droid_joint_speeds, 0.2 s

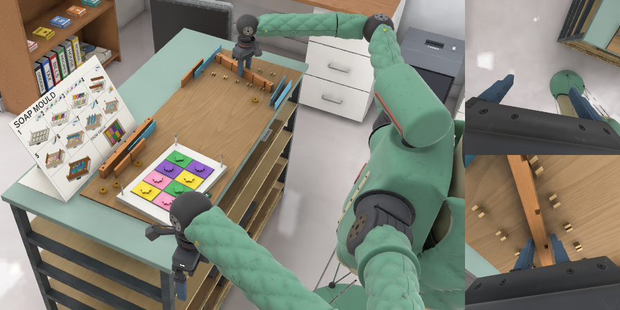R joints 103 79 -104 100 -88 88 46, 693 -626 38, 0 0 -100, 42 91 0, 33. L joints 23 116 -8 128 119 -88 30, 467 508 264, 0 0 -100, 0 -100 0, 110. Torso joints 514. Base. Camera 202 1159 1289, 20 -70 -68, -95 -32 5

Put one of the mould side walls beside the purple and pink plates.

[0.00, 0.01, 0.00, 0.01, 0.00, 0.01, 0.00, 1.00, 0.00, 0.00, 0.00, 0.00, 0.00, 0.00, 0.00, 0.00, 0.000, 0.000, 0.000, 0.00]
